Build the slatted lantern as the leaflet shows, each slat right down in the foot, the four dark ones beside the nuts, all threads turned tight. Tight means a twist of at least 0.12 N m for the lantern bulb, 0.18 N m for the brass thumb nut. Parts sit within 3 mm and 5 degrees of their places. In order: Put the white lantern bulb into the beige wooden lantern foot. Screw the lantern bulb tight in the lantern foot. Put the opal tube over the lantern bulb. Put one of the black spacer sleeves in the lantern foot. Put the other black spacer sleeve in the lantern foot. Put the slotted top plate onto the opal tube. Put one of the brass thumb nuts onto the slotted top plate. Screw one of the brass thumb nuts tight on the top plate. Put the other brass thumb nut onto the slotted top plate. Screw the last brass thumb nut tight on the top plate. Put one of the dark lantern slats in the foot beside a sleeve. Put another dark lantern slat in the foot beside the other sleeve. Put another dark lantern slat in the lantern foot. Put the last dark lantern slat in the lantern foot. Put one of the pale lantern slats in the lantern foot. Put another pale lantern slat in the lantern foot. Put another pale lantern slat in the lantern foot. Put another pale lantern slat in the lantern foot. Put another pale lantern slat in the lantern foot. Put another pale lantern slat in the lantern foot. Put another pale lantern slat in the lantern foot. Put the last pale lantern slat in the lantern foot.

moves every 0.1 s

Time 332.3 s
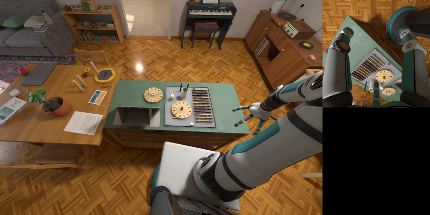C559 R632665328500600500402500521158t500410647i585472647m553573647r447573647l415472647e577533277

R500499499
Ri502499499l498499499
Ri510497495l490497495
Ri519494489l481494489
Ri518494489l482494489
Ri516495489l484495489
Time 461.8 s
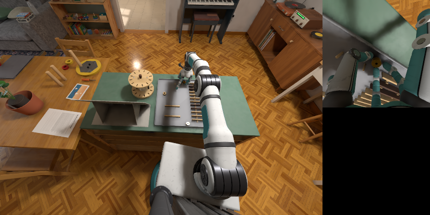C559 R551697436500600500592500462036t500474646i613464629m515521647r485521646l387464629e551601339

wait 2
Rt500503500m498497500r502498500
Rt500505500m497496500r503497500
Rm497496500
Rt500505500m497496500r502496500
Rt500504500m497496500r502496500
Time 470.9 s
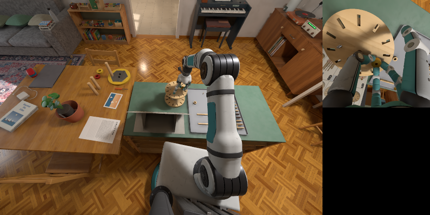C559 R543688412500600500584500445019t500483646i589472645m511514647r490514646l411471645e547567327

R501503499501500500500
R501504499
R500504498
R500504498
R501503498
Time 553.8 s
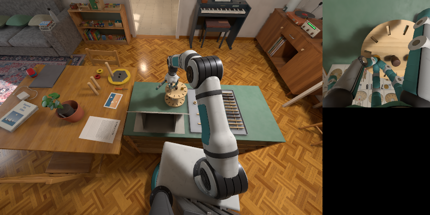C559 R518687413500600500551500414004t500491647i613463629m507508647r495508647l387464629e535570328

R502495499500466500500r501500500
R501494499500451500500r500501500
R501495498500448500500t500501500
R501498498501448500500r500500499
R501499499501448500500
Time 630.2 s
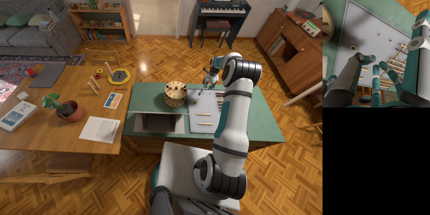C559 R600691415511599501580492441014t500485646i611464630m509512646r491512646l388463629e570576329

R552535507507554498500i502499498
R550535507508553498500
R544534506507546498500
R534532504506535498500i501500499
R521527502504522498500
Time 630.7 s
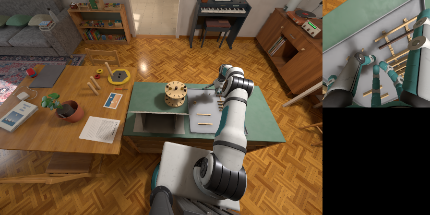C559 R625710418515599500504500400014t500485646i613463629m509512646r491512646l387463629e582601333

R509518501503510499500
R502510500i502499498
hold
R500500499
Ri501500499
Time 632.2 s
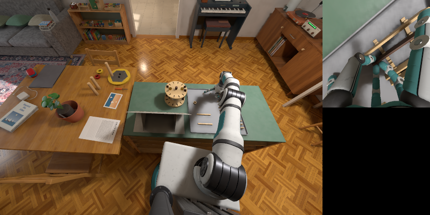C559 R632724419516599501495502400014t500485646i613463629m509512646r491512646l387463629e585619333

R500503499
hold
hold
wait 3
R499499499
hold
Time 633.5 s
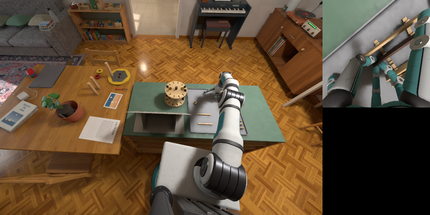C559 R632725419516599501495502400009t500488646i613463629m508511646r492510647l387463629e585621333

Rt500504500m497496500r503496500
Rt500504500m497496500r503496500
Rt500499500m497496500r501499500
Rt500503498i499500501m498497498r503497497
Rt500508495i496501504m495494495r505493495l504501504
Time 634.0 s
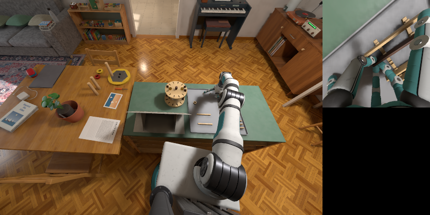C559 R632725419516599501495502400006t500489647i613463629m507508648r493508647l388463629e585621333

Rt500514492i494502505m493491492r508490492l506502505
Rt500513492i494502506l506502505
R500495498i494502505m493491493r508490492l506502505
R500490498i494502505r508490493l506502505
R498483496499498500500i494502505l506502505
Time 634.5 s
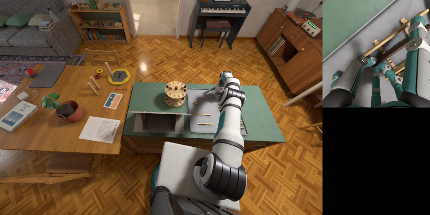C559 R632723418516599501496502400004t500491646i604466637m506508646r494508646l396466637e585618333

R494476491499494500500i494502504l506502504
R487472485498487501500l506502504
R479475478497481501500
R473481472496476502500i496501502l505502503
R467485466495470502500i495502503
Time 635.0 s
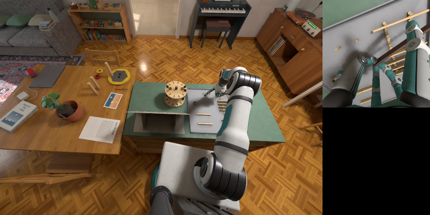C559 R622711408514599502528498404004t500491646i597468641m506508646r494508647l404469642e582592331

R462489461495466502500
R459490458495465503500i495502503l503501501
R459491458495465503500
R460491459495465503500l503501501
R460491459496464503500l504501502
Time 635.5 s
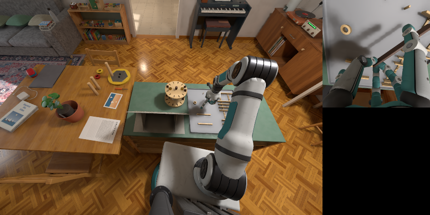C559 R600706387509600501582493443004t500491646i592470644m506508646r494508647l408470644e574568323

R460491459496464503500
R460491459497465503500
R460491459497465503500
R460491459497464503500
R460491460498464503500
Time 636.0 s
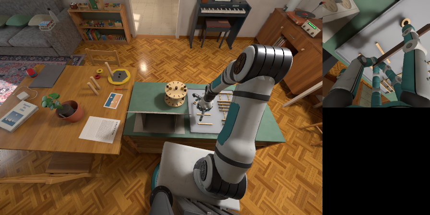C559 R578701365504600501600496507004t500491646i592470644m506508646r494508647l411471645e565553314

R461491463498466503500
R463492474498471503500
R467493489499477503500
R473489507499486502500
R480481518500494501500
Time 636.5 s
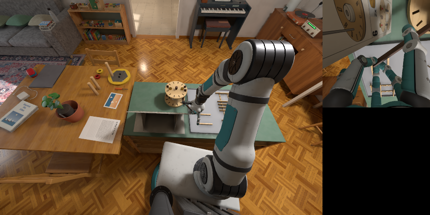C559 R560696359501600500588499548004t500491646i592470644m506508646r494508647l411471645e556546308

R487468517
R492458513
R494452513i499500500m493492494r508489492
R492452516
R488456523
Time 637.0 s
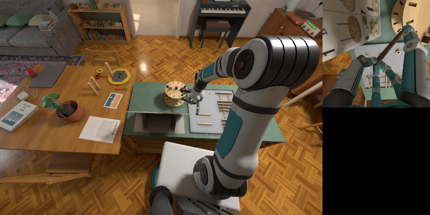C559 R554673368500600501588499548003t500491646i591471645m506508646r494508647l411471646e552538298

R484462528i498500500r507489492
R482469532
R482476533
R482483533
R483488531
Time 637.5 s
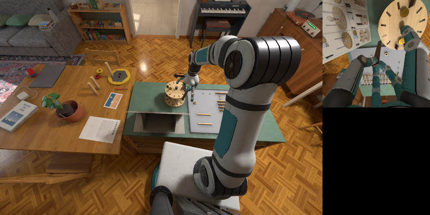C559 R544660386501600500588500548003t500491646i589471645m506508646r494507646l411471646e548540300

R487491523
R492491514
R498485503500498500500
R501479496500494500500
R497472496501488501500
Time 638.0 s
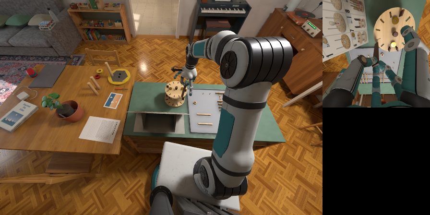C559 R541652391501600500584500554003t500491646i589471645m506508646r494507646l411471646e547541302

R491470500501481501500
R482476507500474500500
R476486512499469500500
R472495515500466500500
R470498515500465500500
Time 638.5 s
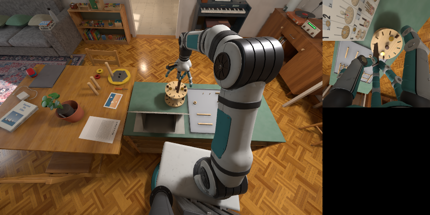C559 R529644397500600500544500590003t500491646i589471645m506508646r494507646l411471646e543541302

R470499514500464500500
R470500514500465500500
R472503514500466501500
R475507512500470501500
R482510509501478500500
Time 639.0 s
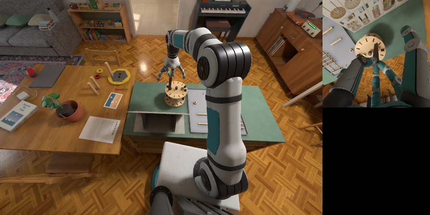C559 R514646404500600499485501599003t500491646i589471645m506508646r494507646l411471646e537549310

R489511505501486500500
R496507501
R500503499500498501500
hold
Rm494492495
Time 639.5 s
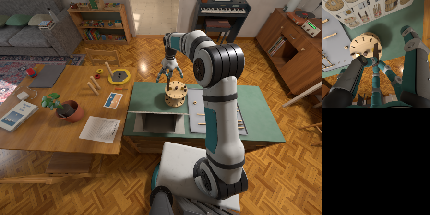C559 R512649406500600500476500597003t500491646i589471645m506508646r494507646l411471646e535551313

hold
hold
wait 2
R502499499
hold
hold
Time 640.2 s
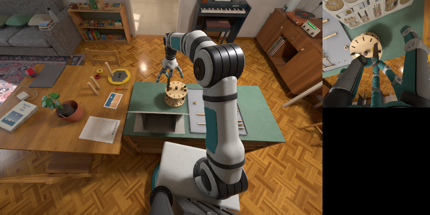C559 R512649406500600500476500597003t500491646i589471645m506508647r494507646l411471646e535551313

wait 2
R501500500
R501501501
R501502502r506488492
R500502502
R500502502
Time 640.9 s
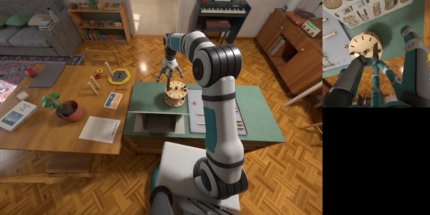C559 R512651407500600500476500597003t500491646i589471645m506508647r494507646l411471646e535553314

R500502502
R501502502
R501503501
R501504499
R500504498
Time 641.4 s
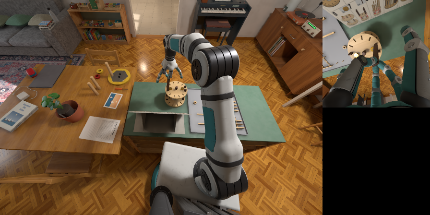C559 R512653408500600500476500597003t500491646i589471645m506508647r494507646l411471646e535554315

R500504499
R501504499
R501504499
R501504498
R501503498
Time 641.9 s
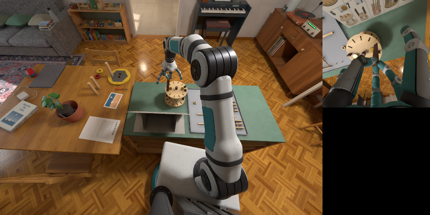C559 R512656408500600500476500597003t500491646i589471645m506508647r494507646l411471646e535555316

R501502498
R501502499
hold
Rt500513492m495492495r506489493
hold
hold
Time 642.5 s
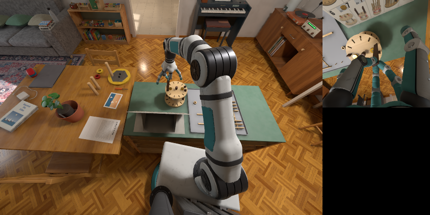C559 R512657408500600500476500597003t500491646i589471645m506508647r494507646l411471646e534555316

hold
R501508497501501500500
R501519496502501500500
R501530496
R501535498
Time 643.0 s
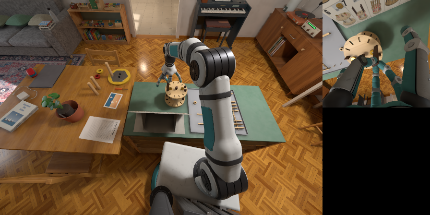C559 R512665408500600501477499597003t500491646i589471645m506508647r494507646l411471646e534557318

R501538499
R501536499
R501530498
R501522498
R501515499
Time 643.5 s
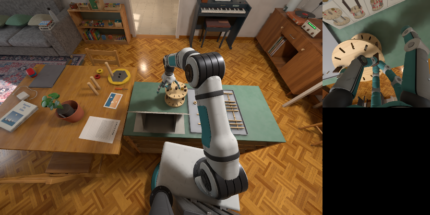C559 R512683408500600501477499597003t500491646i589471645m506508647r494507646l411471646e533564323

R501511499
R501508499
R501507498
R501505498
R501503498
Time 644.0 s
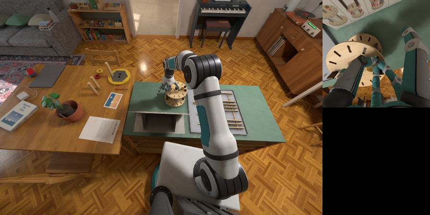C559 R512688408500600501477499597003t500491646i589471645m506508647r494508646l411471646e532567325

hold
hold
hold
Rt500507496m498496497r503494496
Rt500499500m499500500r500499500
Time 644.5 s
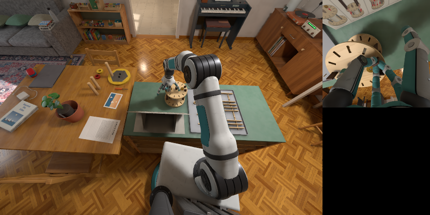C559 R512688408500600501477499597004t500491646i589471645m506508647r494508647l411471646e532567325

Rm500501500r499500500
Rt500499500r499500500
Rm500500499r500500499
R501498499t500499499i502500499m501501499r499501499l498499499
R501493499t500496499i503499499m502502499r498503499l497499499
R500487499t500497500m502502500
R500478499i503499499l497499498
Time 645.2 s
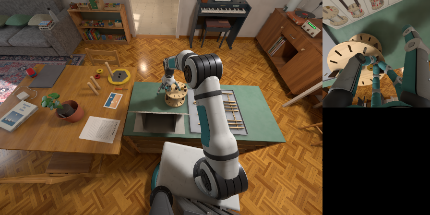C559 R512686408500600501477499597012t500486646i591470644m508511646r491511646l409470645e532566324

R501472499i511497494l489497493
R501473499i513496492l487496492
R501480499t500499500i513496492l485495490
R500489499i512496491l488496491
Ri509497493l492497493
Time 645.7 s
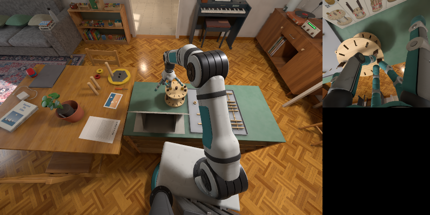C559 R512675408500600501477499597014t500485646i607465634m509512647r491512646l393465634e533561321

Rl495498495
Ri503499497l497499497
R501498498
R501493498e499496501
R501485499e499488501
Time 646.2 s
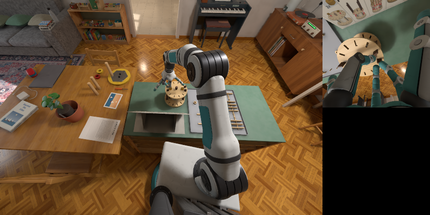C559 R512675408500600501477499597014t500485646i613463629m509512647r491512646l388463629e533561321

R501478499e499482501
R501475499e500479500
R501474498e500479500
R501477499e499481501
R501484499e499484503
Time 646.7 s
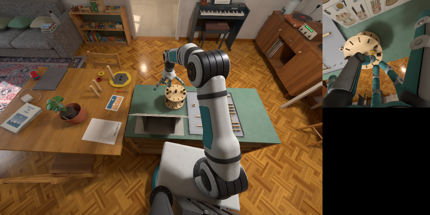C559 R512673408500600501477499597014t500485646i613463629m509512647r491512646l388463629e533560320

R501492499e499491503
hold
hold
hold
hold
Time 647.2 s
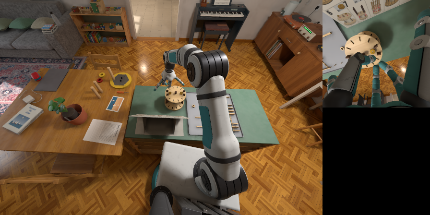C559 R512675408500600501477499597014t500485646i613463629m509512647r491512646l388463629e533561321

R514502493
R528507486500501501500
R542511480500502501500
R552514477500503501500
R556516475501503502500
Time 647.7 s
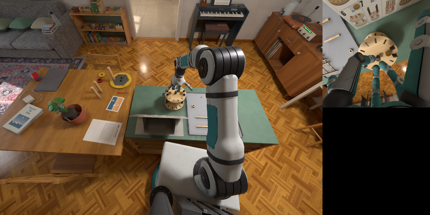C559 R531681399498600502480498598014t500485646i613463629m509512647r491512646l388463629e541556318

R557516474501503502500
R557516473500503501500
R557516474500503501500
R557517474500503501500
R558517474500503501500
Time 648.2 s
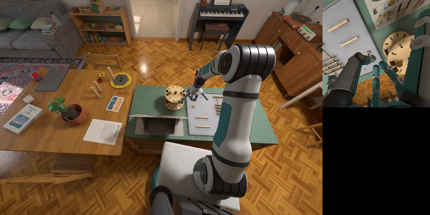C559 R562690386495600502485497599014t500485646i613463629m509512647r491512646l388463629e556553315

R558516474500503501500
R557516474500503502500
R557517474500503501500
R557517474500503501500
R557517474500503501500
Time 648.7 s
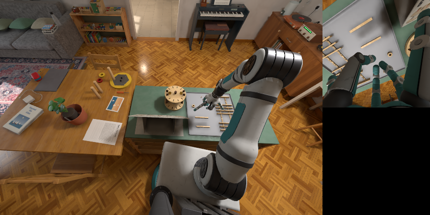C559 R592700372492600503491496600014t500485646i613463629m509512647r491512646l388463629e573555314

R557516474500503501500
R557516474500503501500
R557517474500503501500
R557517475500503501500
R556517475500503501500
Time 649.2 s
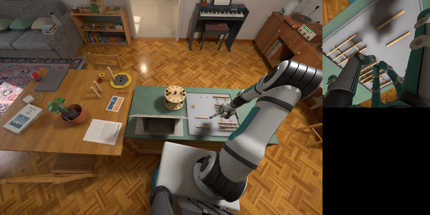C559 R623710359489599504497496600014t500485646i613463629m509512647r491512646l388463629e592563310

R556516474500503501500
R556516474500503501500
R556517474500502501500
R556517475500502501500
R554517475499503501500
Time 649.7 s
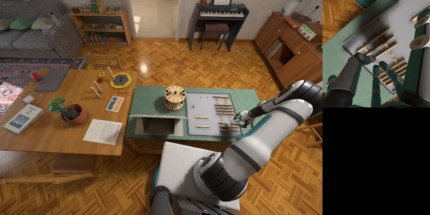C559 R653719345485599504501496600014t500485646i613463629m509512647r491512646l388463629e611576303

R550518477499503501500
R539520482500502500500
R526520487
R512516493500501499500
R503511498
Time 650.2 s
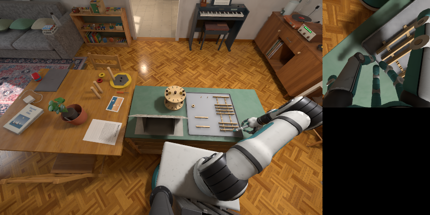C559 R669729338484599504505497600014t500485646i613463629m509512647r491512646l388463629e621591298

R500505500
hold
hold
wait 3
R497499500
R496499500
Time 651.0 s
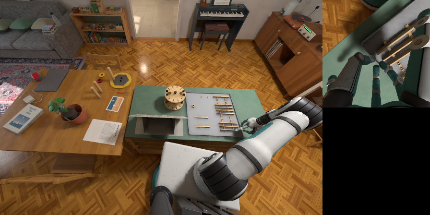C559 R669731338485599504505497600014t500485646i613463629m509512647r491512646l388463629e621592299

R497498500
hold
hold
R496503499
R492508499
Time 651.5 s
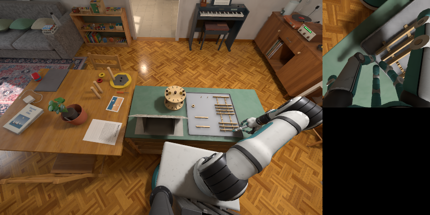C559 R668731338485599504505497600014t500485646i613463629m509512647r491512646l388463629e621592299

R489511499
R490512499
R493512498
R496511498
R498508499
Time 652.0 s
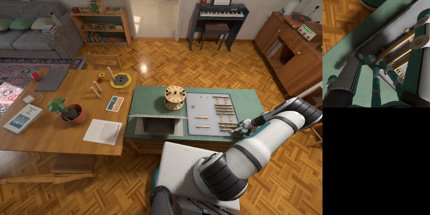C559 R664738338485599504505497600014t500485646i613463629m509512647r491512646l388463629e621596300

R498506499
R499503500
R499502500
hold
hold
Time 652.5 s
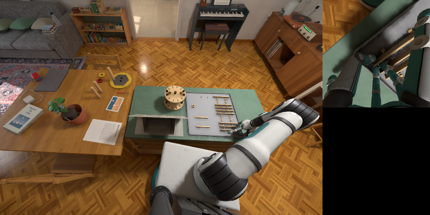C559 R664740338485599504505497600014t500485646i613463629m509512647r491512646l388463629e621598301

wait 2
Rt500503500m497497500r502498500
Rt500504500m497496500r503497500
Rm496496500
R499499499t500504500m496495499r503496500
Rt500504500m496494501r503496500
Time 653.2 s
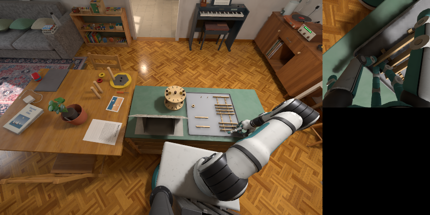C559 R664740338485599504505497600007t500489647i613463629m506508648r493509647l388463629e621598301

Rt500499500m499499499r503496500
Rr505494501
Rt500504498m495495497r504496498
Rt500510495i496501503m492491495r506494494l504501503
Rt500515492i494502505m490487492r508491490l506502505
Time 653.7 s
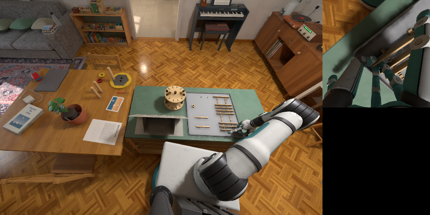C559 R664740338485599504505497600004t500489647i611464631m506507649r494507648l389464631e621598301

R499496499t500515492i494502505m489487491l506502505
R498490499t500514492i494502505l506502505
R494482501500501500500i494502505m490487491l506502505
R488474505500502500500i494502505r509490492l506502504
R476471511499504499500i494502504l506502504
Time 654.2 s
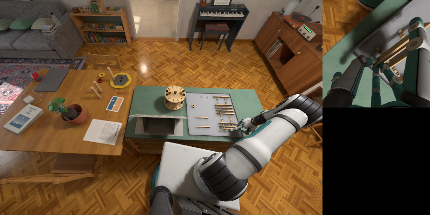C559 R660732340485599504507497600003t500490646i602467638m505507649r494507647l398467638e619591301

R463473518498506498500i494502504l506502504
R452478523498509498500i494502504l506502504
R445483527498510498500i493502504l507502504
R442487529498511497500m490486490l507502504
R442488529498511497500t500513493l506502503
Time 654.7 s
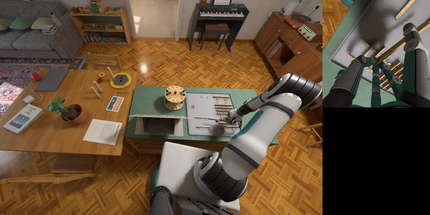C559 R634722354491600502525500597003t500490646i593469643m505507649r494507647l407470643e604575310

R442487529498511497500i497501501
R442487529499511497500i497501501l503501501
R442488529499511498500
R442488528499511498500
R443489528499510498500
